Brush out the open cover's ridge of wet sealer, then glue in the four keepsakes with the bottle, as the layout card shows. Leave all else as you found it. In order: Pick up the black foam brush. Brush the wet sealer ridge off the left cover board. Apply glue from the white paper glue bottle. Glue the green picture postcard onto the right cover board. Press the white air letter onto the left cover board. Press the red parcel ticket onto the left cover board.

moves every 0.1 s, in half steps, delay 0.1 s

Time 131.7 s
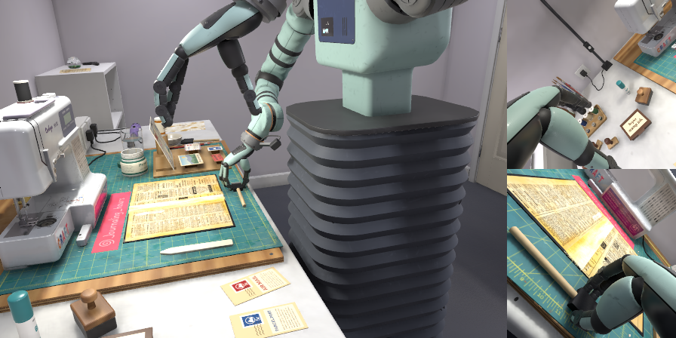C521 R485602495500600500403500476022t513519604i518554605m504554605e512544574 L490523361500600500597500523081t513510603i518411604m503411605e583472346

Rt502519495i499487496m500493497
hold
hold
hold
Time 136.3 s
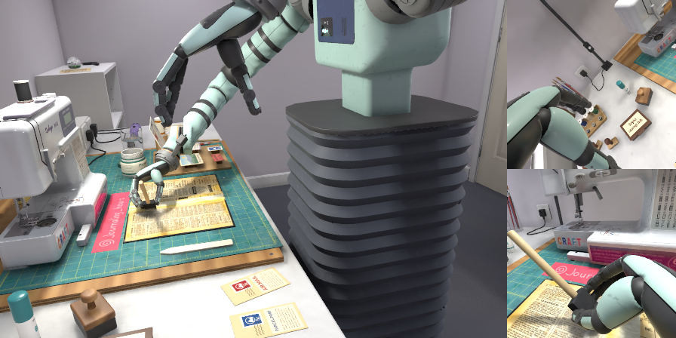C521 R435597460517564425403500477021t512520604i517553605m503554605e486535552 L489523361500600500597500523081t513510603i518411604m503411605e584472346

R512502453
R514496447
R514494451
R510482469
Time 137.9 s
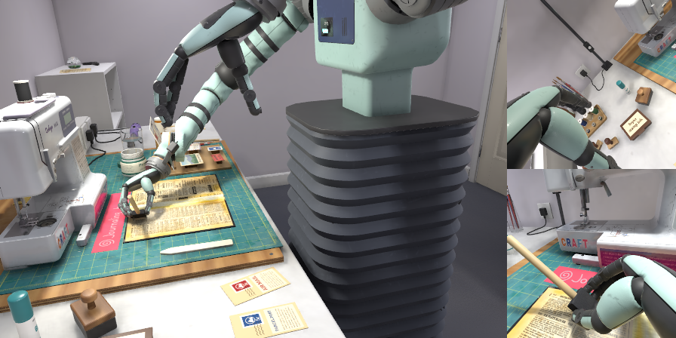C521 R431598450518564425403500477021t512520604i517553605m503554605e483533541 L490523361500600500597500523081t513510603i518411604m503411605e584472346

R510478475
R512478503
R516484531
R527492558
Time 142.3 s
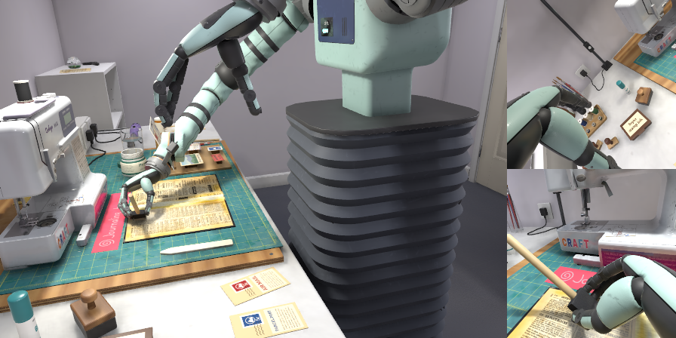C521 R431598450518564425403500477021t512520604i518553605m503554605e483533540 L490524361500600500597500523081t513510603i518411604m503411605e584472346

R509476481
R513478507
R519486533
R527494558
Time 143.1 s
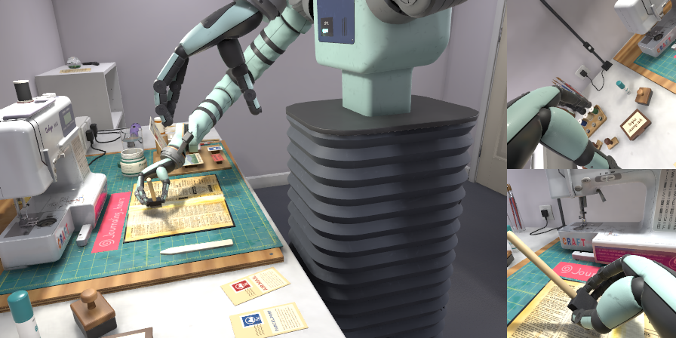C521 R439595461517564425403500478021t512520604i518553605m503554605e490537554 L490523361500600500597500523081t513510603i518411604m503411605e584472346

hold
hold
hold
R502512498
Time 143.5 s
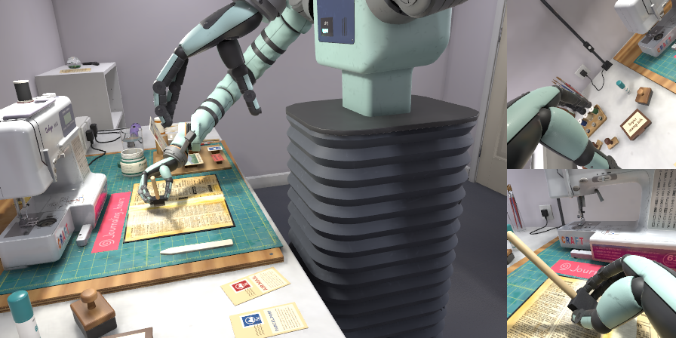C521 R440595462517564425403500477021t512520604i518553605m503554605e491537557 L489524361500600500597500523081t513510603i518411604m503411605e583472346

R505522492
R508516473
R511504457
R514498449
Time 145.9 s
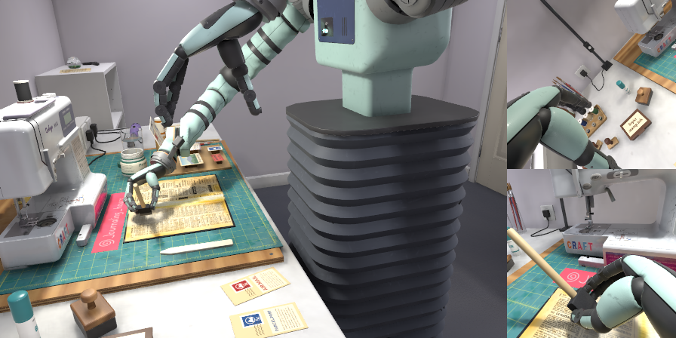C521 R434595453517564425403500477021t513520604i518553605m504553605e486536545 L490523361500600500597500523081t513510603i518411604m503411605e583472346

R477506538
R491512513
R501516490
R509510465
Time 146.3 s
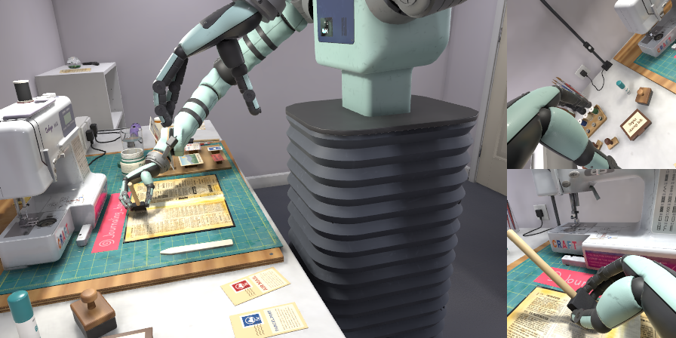C521 R429598459517564425403500477021t513520604i518553605m504553605e482531546 L489523361500600500597500523081t513510603i518411604m503411605e584472346

R514502451
R514496449
R514492453
R510480469
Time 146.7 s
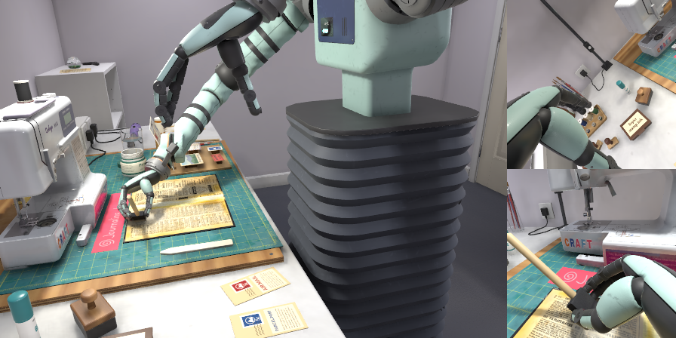C521 R432598448518564425403500477021t513520604i518553605m504553605e483534539 L490524361500600500597500523081t513510603i518411604m503411605e584472346

R505472486
R504478496
hold
hold
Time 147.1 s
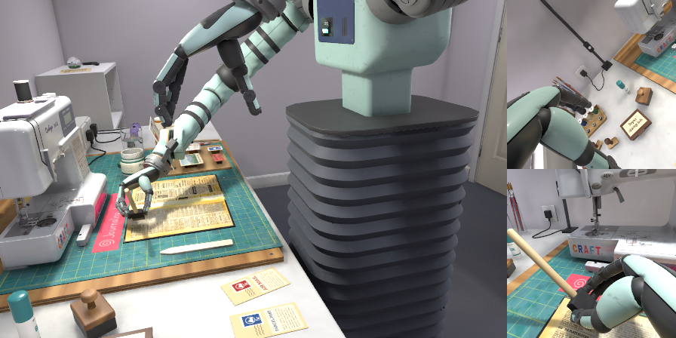C521 R432595444517564425403500477021t513520604i518553605m504553605e484535538 L490523361500600500597500523081t513510603i518411604m503411605e583472346

hold
R507482508502500502500
R517470515506500502500
R537476533514500503500e512506553
R556486550525500506500e523510564
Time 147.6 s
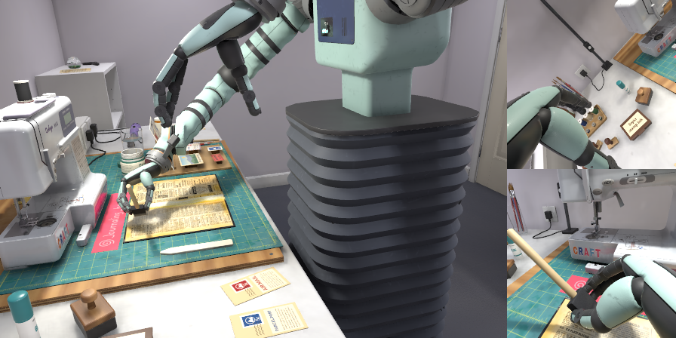C521 R434592446517566427403500477021t513520604i518553605m504553605e485536542 L489524361500600500597500523081t513510603i518411604m503411605e584472346

R569490563531498508500e531512570
R576490568533498507500e531508568
R578492570535498507500
R578494568537498507500
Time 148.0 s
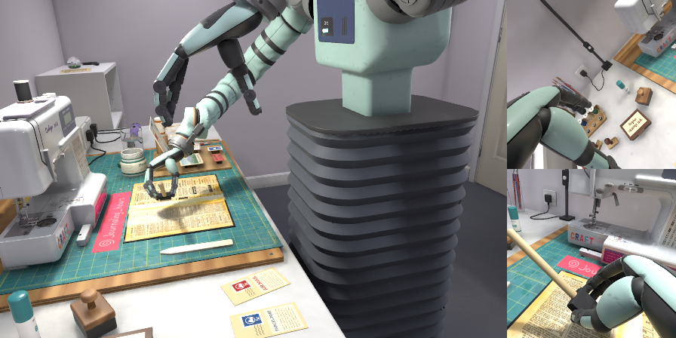C521 R448590459513581443403500477021t513520604i518553605m504553605e492538557 L490523361500600500597500523081t513510603i518411604m503411605e584472346

R579496568535498507500
R579496568535498507500
R580496570537500507500e529502536
R580496570537500507500e528502530
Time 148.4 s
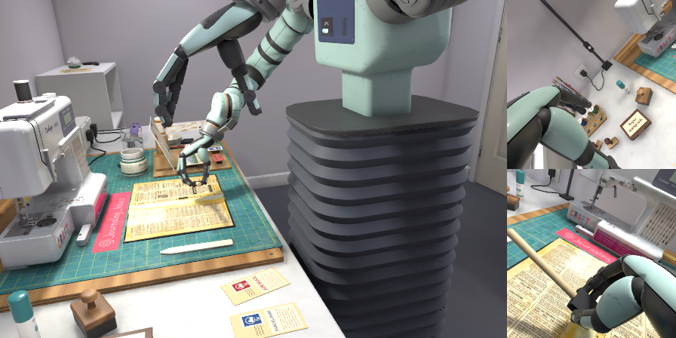C521 R464589475507594466403499476021t513520604i518553605m504553605e499539568 L490524361500600500597500523081t513510603i518411604m503411605e583472346

R575496566535498507500
R571498561533498506500
R556498548526500504500
R539498531518500503500
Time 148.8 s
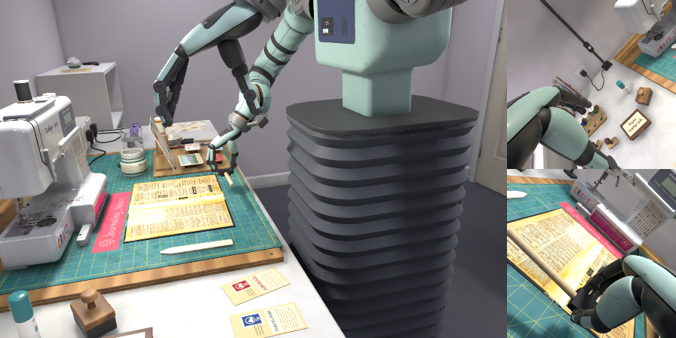C521 R480589490501600491403499476021t513520604i518553605m504553605e507541574 L490523361500600500597500523081t513510603i518411604m503411605e583472346

R519500517510498501500
hold
R502498502
hold
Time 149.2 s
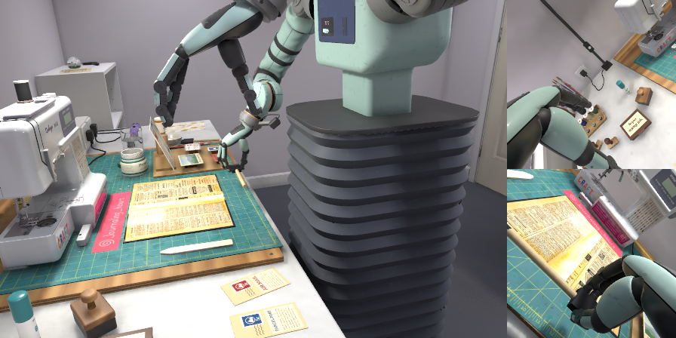C521 R485589494500600500403500475021t513520604i518553605m504553605e510542576 L490523361500600500597500523081t513510603i518411604m503411605e583472346

R502500502
R502518502e496500498
R502536502e498502496
R502544502e502504496
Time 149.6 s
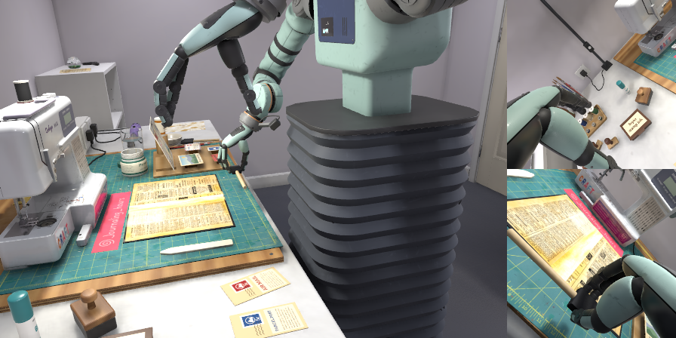C521 R485591494500600500403500476021t513520604i518553605m504553605e510542575 L490523361500600500597500523081t513510603i518411604m503411605e583472346

R502544502e502504494
R500536502
R502526502
R502512502
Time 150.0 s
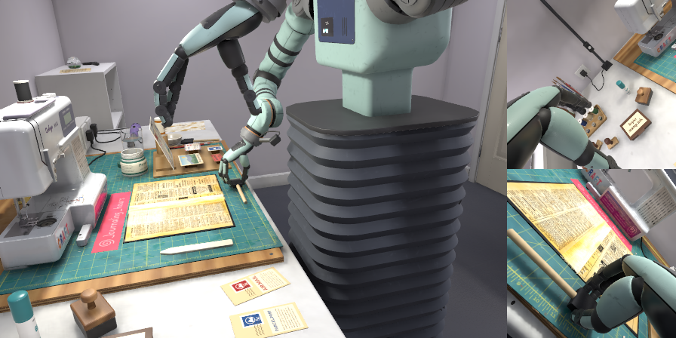C521 R485600494500600500403500475021t513520604i518553605m504553605e510543574 L490524361500600500597500523081t513510603i518411604m503411605e583472346

hold
R500498502
hold
hold
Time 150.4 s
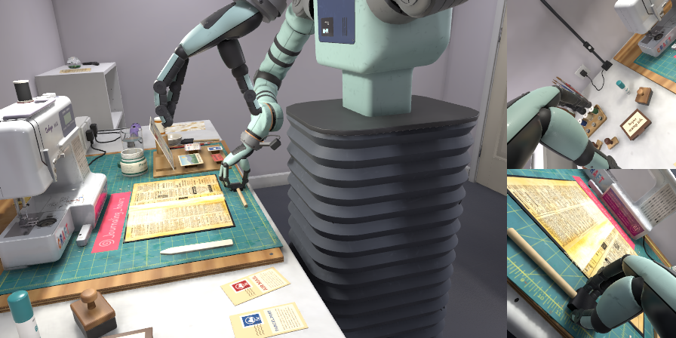C521 R485602494500600500403500475021t513520604i518553605m504553605e511543574 L490523361500600500597500523081t513510603i518411604m503411605e583472346

hold
hold
hold
R500498500
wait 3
Rt501510498i499493498m500497499
Rt501500500i500499500m500499500
Rt500499500i500501500m500501500
Rt500499500i500502500m500502500
Rt500499500i500502500m500503500
Rt500498500i500503500m500503500
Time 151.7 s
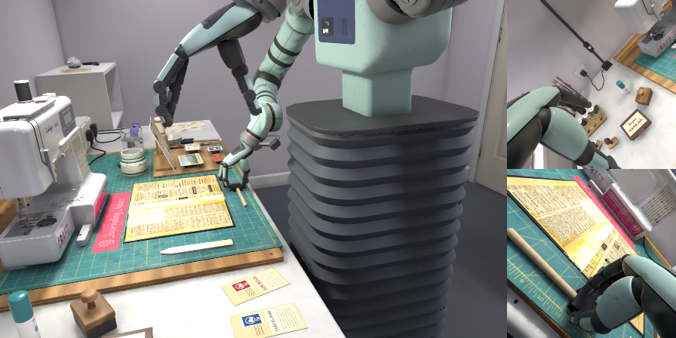C521 R485602494500600500403500475025t513517605i518555605m504555605e510543574 L490524361500600500597500523081t513510603i518411604m503411605e583472346

Rt500492500i500511500m500510500
Rt500488500i500519499m500514500
Ri500521499m500513500
Rt500496500i500512499m500510500
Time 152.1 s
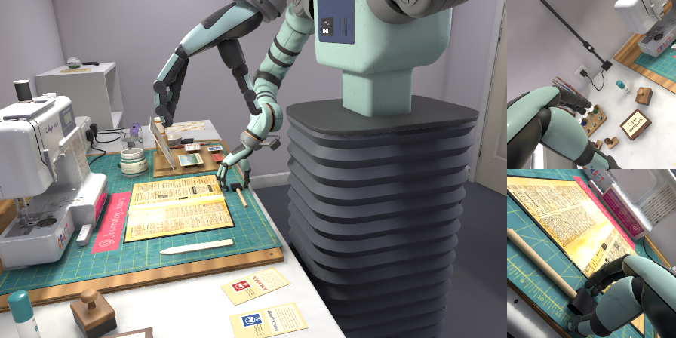C521 R485602494500600500403500475046t513509605i518568605m504566605e510543574 L490523361500600500597500523081t513510603i518411604m503411605e583472346

Ri500501500m500507500
hold
Ri500496501
Rm499501500
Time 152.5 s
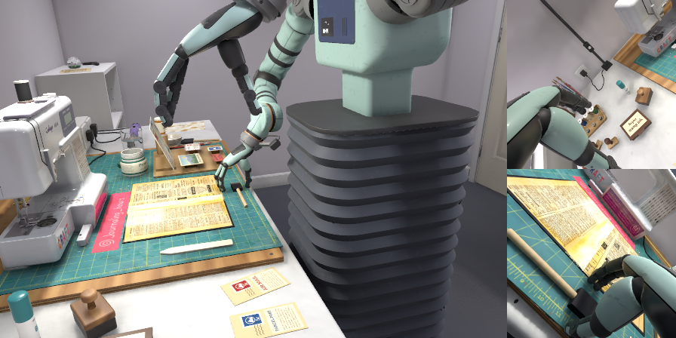C521 R485602494500600500403500475055t513507605i518574605m504574605e510543574 L490523361500600500597500523081t513510603i518411604m503411605e583472346

hold
Rm499500500
R502488502m500499500
R502470504
R497450510m501498500
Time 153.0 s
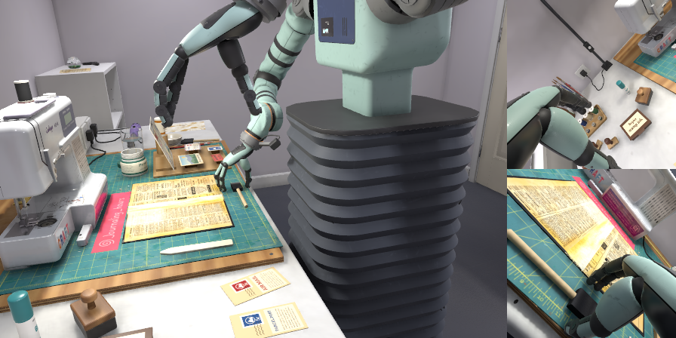C521 R485602494500600500403500475054t513507605i518572606m503574605e511543574 L490524361500600500597500523081t513510603i518411604m503411605e583472346

R492436521e488476523
R479440540e483458539
R467456563m500499500e486440557
R458468579e489422567
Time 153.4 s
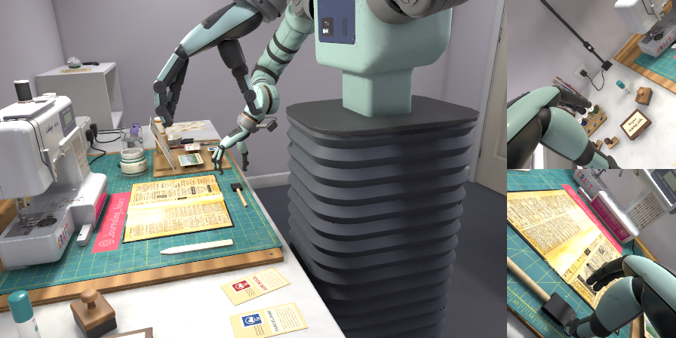C521 R482590499500600500403500475053t513507605i518572606m504572605e509538580 L490524361500600500597500523081t513510603i518411604m503411605e583472346

R455472588e493412567
R453472588e499408562
R455474588e504406554
R455472588500502500500
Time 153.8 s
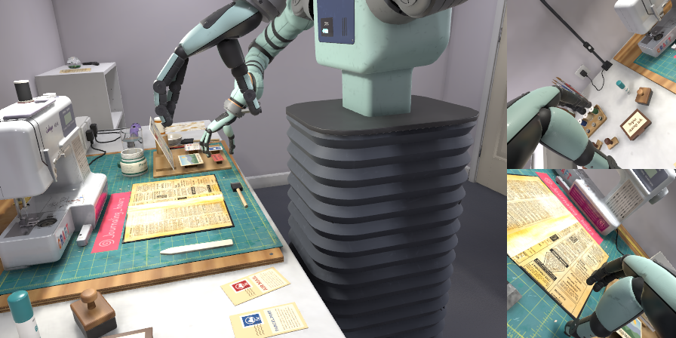C521 R472584517500600500403500475053t513507605i518572606m504572605e507519594 L490523361500600500597500523081t513510603i518411604m503411605e583472346

R453472588
R452474586
R454474586
R454472586
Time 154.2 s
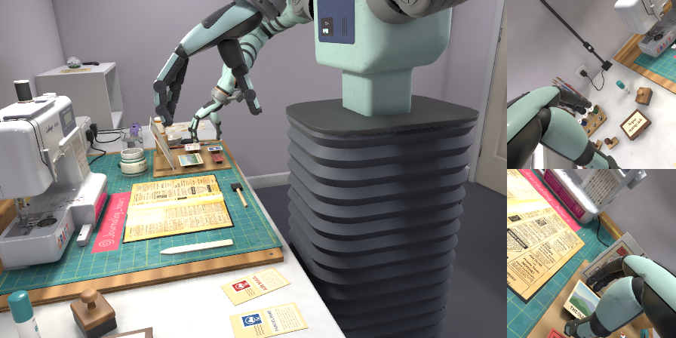C521 R461578536500600500403500476053t513507605i518572606m504572605e510499603 L490523361500600500597500523081t513510603i518411604m503411605e583472346

R453472588
R453472588
R452472586
R450474582
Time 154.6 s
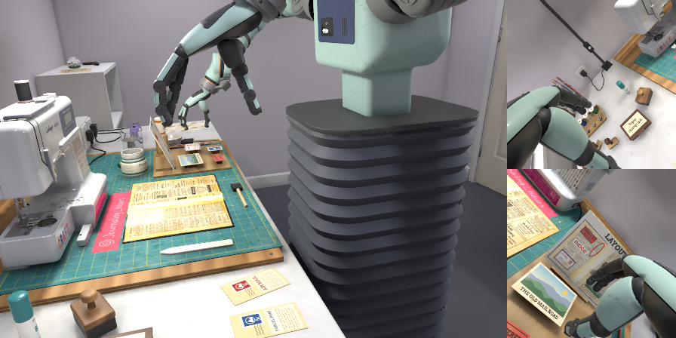C521 R451573556500600500403500476053t513507605i518572606m504572605e513484605 L490523361500600500597500523081t513510603i518411604m503411605e583472346

R444474577
R433472567
R422472556
R417474541
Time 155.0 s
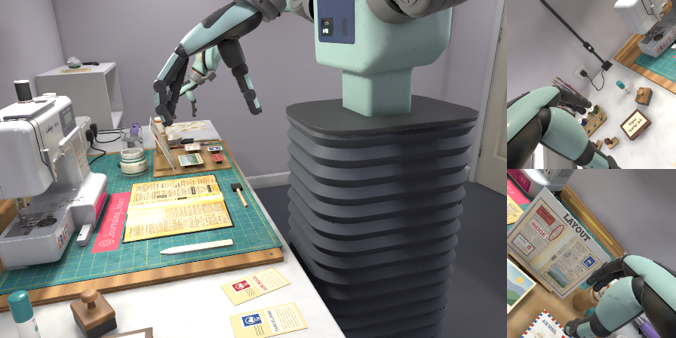C521 R437567572500600499403500476053t513507605i518572606m504572605e512479604 L490523362500600500597500523081t513510603i518411604m503411605e583472346

R417478522
R431488511
R454498506
R478504504
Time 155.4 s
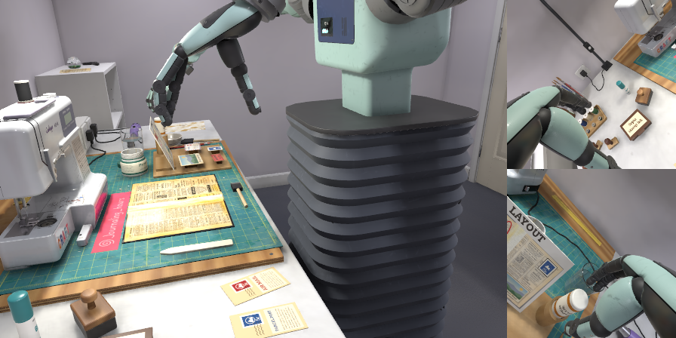C521 R420564579501600499403500476053t513507605i518572606m504572605e503483601 L489523362500600500597500523081t513510603i518411604m503411605e583472346

R494500500
hold
hold
R502498500
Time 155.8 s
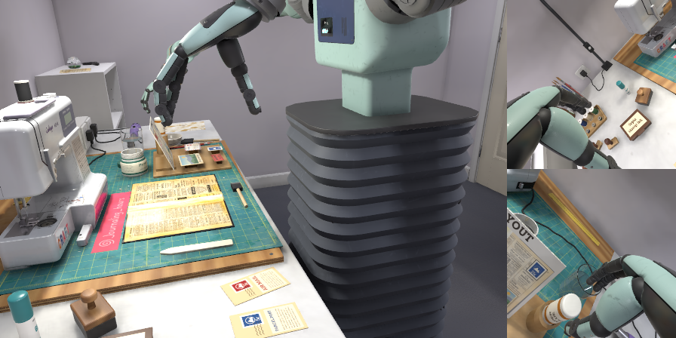C521 R416564579500600500403500476053t513507605i518572606m504572605e501485599 L490523362500600500597500523081t513510603i518411604m503411605e583472346

R500508498
R498524496e485512491
R498538498
R500548500
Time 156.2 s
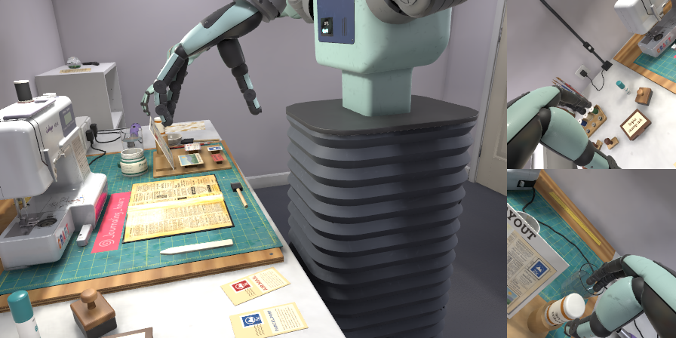C521 R416567578500600500403500476053t513507605i518572606m504572605e500487599 L490523362500600500597500523081t513510603i518411604m503411605e583472346

R502548500
R504536500
R504520500
hold
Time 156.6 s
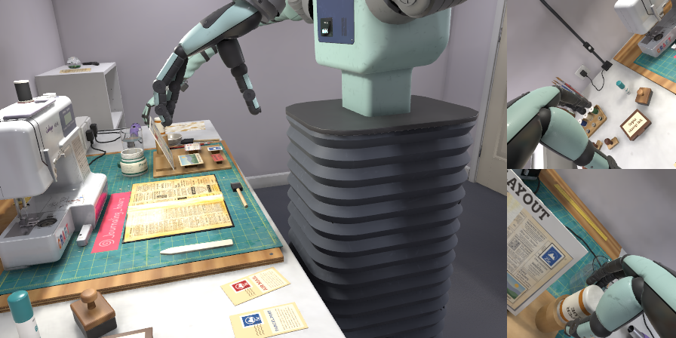C521 R416577578500600499403500476053t513507605i518572606m504572605e498493597 L489523362500600500597500523081t513510603i518411604m503411605e583472346

R502498500
hold
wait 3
R502496498
hold
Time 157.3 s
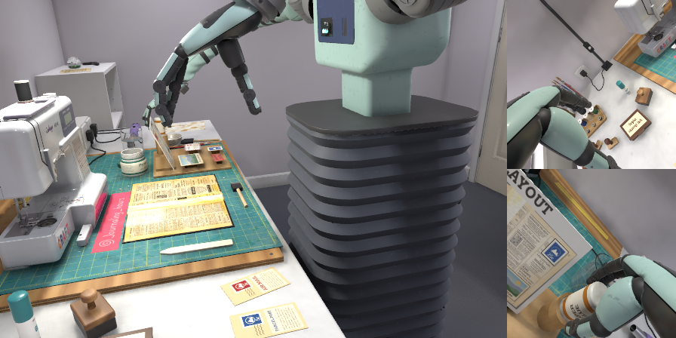C521 R416578578500600500403500476053t513507605i518572606m504572605e498494596 L489523362500600500597500523081t513510603i518411604m503411605e583472346

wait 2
Rt500504500i500496500m500495500
hold
Rm500495500
Rt500504500i500495500m500495500
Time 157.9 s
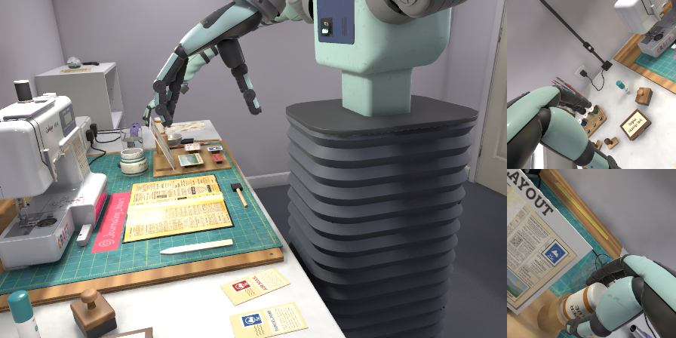C521 R416578578500600500403500476047t513509605i518569606m504568605e498494596 L490523362500600500597500523081t513510603i518411604m503411605e583472346

Ri500495500m500495500
Rt500504500i500495500m500495500
Rt500504500i500494500m500495500
Rt500504500i500494500m500495500
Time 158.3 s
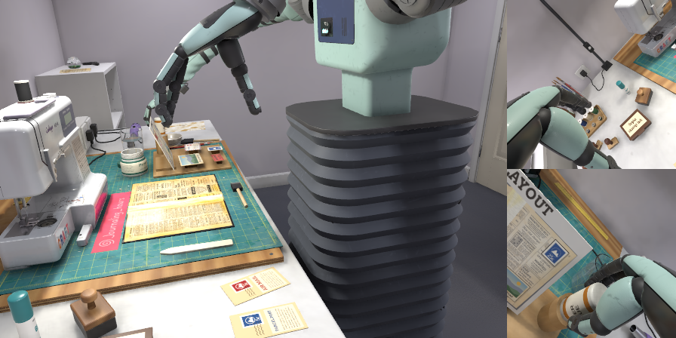C521 R416578578500600500403500476038t513513605i518564606m504563605e498494596 L490523362500600500597500523081t513510603i518411604m503411605e583472346

Rt500505500i500493500m500495500
Rt500505500i500493500m500495500
Rt500502500i500493500m500495500
Rt500504499i500497499m500499499
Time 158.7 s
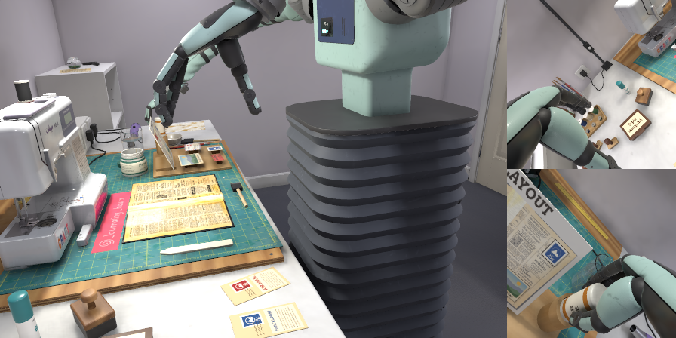C521 R416578578500600500403500476028t513517605i518557606m504557606e498494596 L489523362500600500597500523081t513510603i518411604m503411605e583472346

Rt500509498i499495498m500499499
Rt501514497i499494497m500498498
Ri499493498m500497499
Ri500492498m500496499
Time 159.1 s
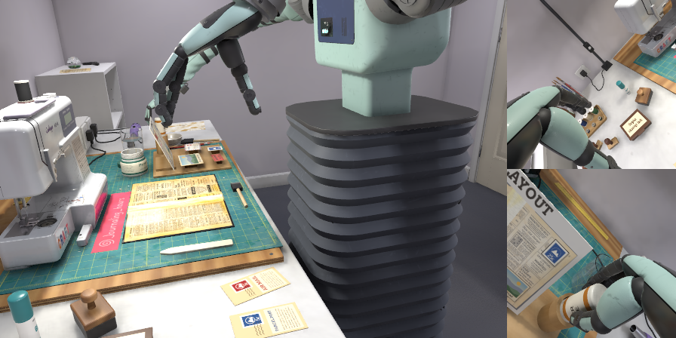C521 R416578578500600500403500476026t513518605i518556606m504557605e498494596 L489523362500600500597500523081t513510603i518411604m503411605e583472346

Ri500491498
hold
hold
hold
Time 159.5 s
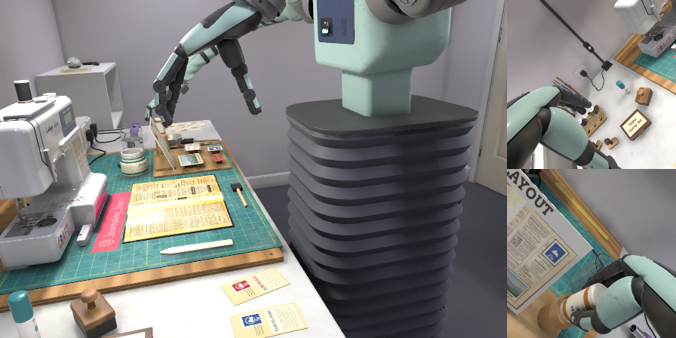C521 R416578578500600500403500476025t513518604i518555606m503557605e498494596 L489523362500600500597500523081t513510603i518411604m503411605e583472346

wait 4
R502486500
R502468500
R502446500
R502430500
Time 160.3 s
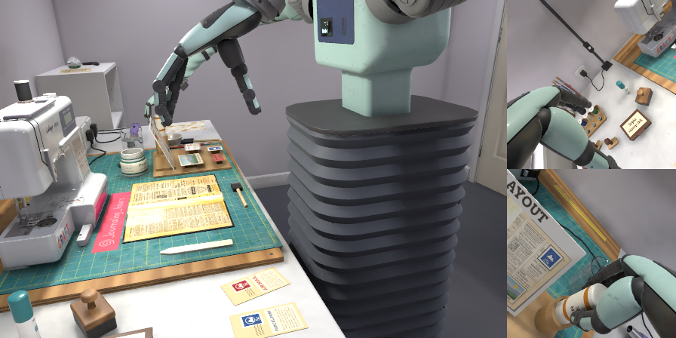C521 R416574578500600500403500476026t513518604i518555606m503557605e498492597 L489523362500600500597500523081t513510603i518411604m503411605e583472346

R510428501
R522442504
R545462511
R571482517
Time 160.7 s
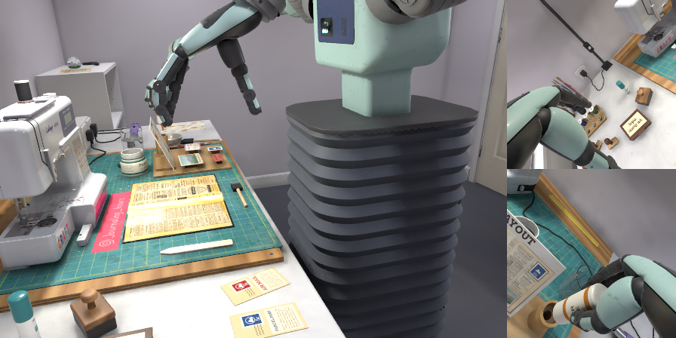C521 R419561579500600500403500476025t513518604i518555606m503557605e503483600 L489523362500600500597500523081t513510603i518411604m503411605e583472346

R583496512
R584502494
R571508464
R551514432
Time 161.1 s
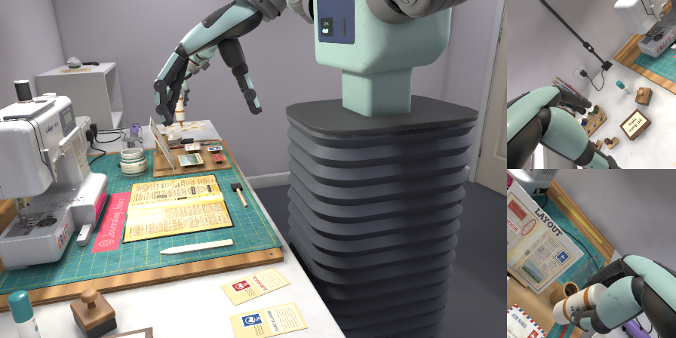C521 R436561579500600500403500476025t513518604i518555606m503556605e513473604 L490523362500600500597500523081t513510603i518411604m503411605e583472346

R535516409
R528514402
R526514402
R526514402
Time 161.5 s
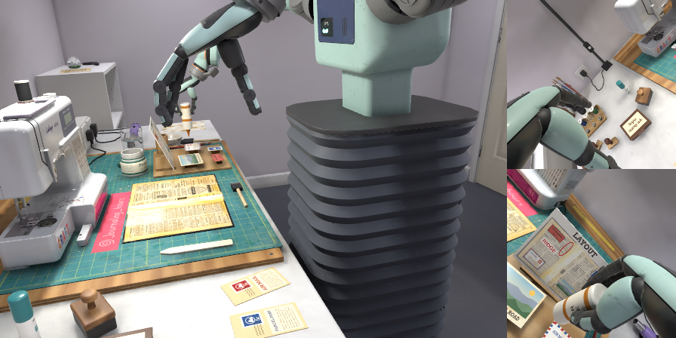C521 R443565560500600500403500476025t513518604i518555606m503556605e512476604 L489523361500600500597500523081t513510603i518411604m503411605e583472346

R526514402e465548487
R527516404
R527520404
R529522403
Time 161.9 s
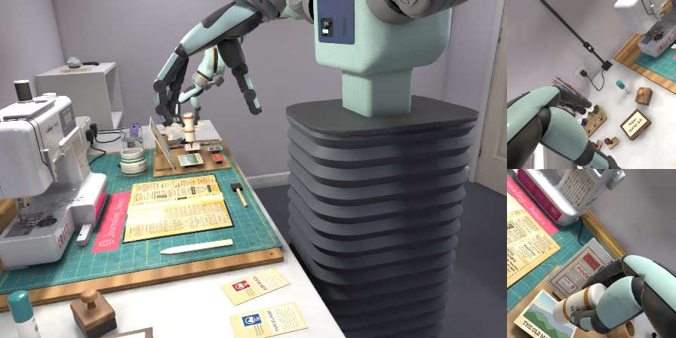C521 R449569538500600500403500476025t513518604i518555606m503556605e505488602 L490523362500600500597500523081t513510603i518411604m503411605e583472346

R531522409
R534524415
R529522430
R522516450
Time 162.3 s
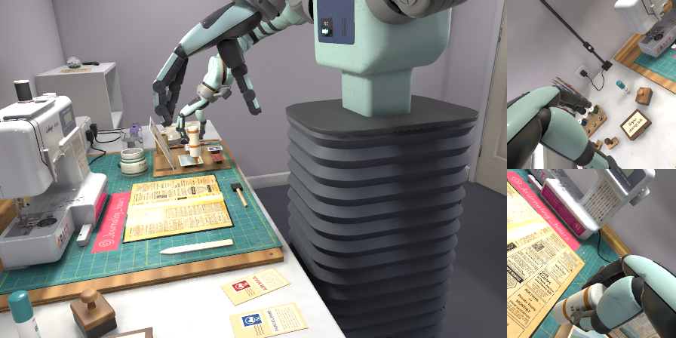C521 R455575518500600500403500476025t513518604i518555606m503556605e497504594 L489523361500600500597500523081t513510603i518411604m503411605e583472346

R514508471e488522479
R507502489e493506490
Re498500498
hold
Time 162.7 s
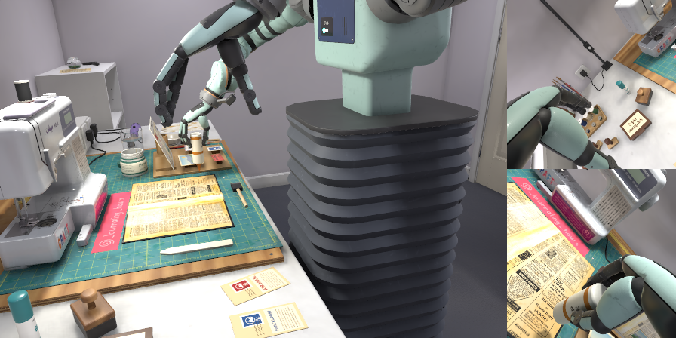C521 R458577513500600500403500476025t513518604i518555606m503556605e494511589 L490523361500600500597500523081t513510603i518411604m503411605e583472346

hold
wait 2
R500498504
hold
R502498502
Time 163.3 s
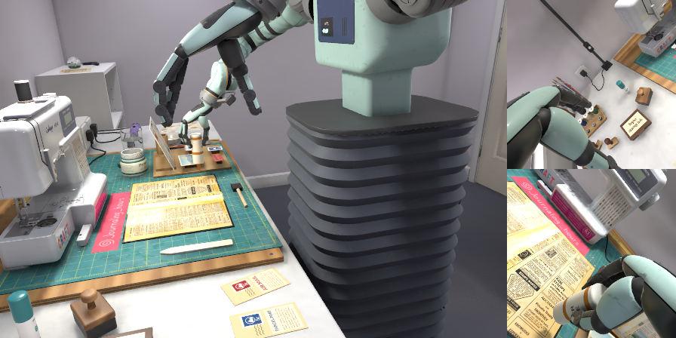C521 R457577513500600500403500476025t513518604i518555606m503556605e495511589 L490523361500600500597500523081t513510603i518411604m503411605e583472346

hold
hold
R496514498
R494530496
R504526500
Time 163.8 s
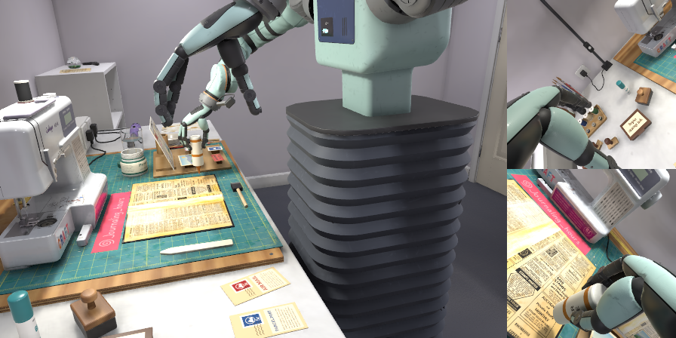C521 R457580513500600500403500476025t513518604i518555606m503557605e495512589 L490523361500600500597500523081t513510603i518411604m503411605e583472346

R516514503
R528504500
R533498491
R526498474
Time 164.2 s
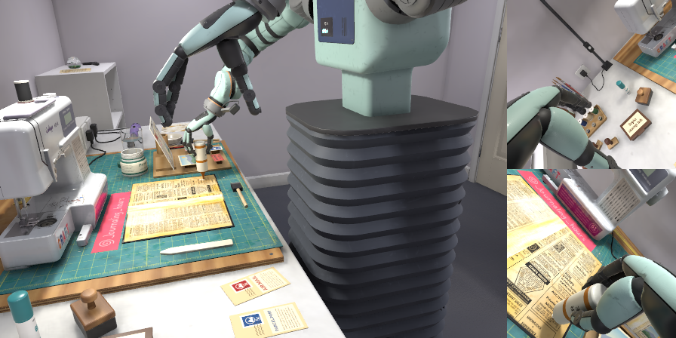C521 R462583512500600500403500476025t513518604i518555606m503556605e497516588 L490523361500600500597500523081t513510603i518411604m503411605e583472346

R519498456
R514498449e481532461
R512496449e481530457
R512496451e487532457
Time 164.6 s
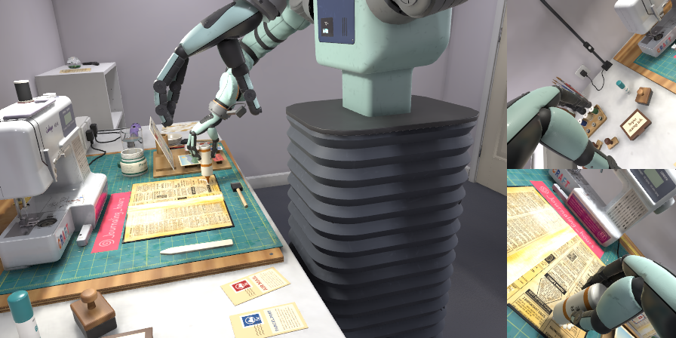C521 R465583503500600500403500476025t513518604i518555606m503556605e494521583 L490523361500600500597500523081t513510603i518411604m503411605e583472346

R510496453e489530459
R495496464e485516465
R478496476e482504473
R463496483e480494479
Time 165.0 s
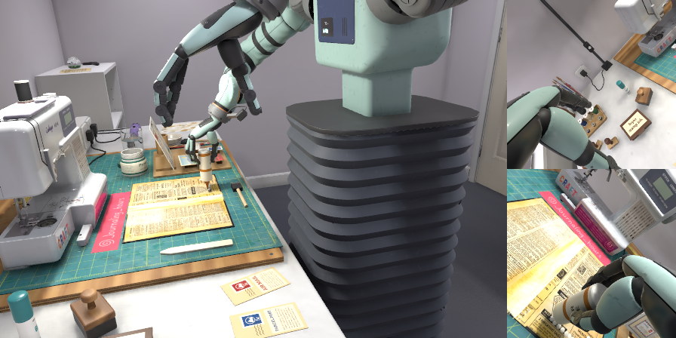C521 R464583493500600500403500476025t513518604i518555606m503556605e491527574 L490523361500600500597500523081t513510603i518411604m503411605e583472346

R455498491
R462496507
R474496526
R483496541
